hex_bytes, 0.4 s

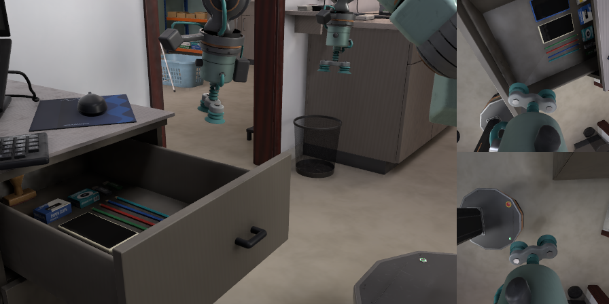R 250 208 1115, -7 99 -11, -92 -3 40, 40. L -31 205 736, -15 98 8, -29 -12 95, 40. Camera 439, 0 34 94, 100 1 0

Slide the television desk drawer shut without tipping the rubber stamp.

8008008008008008000007D77877EF7CF838752000
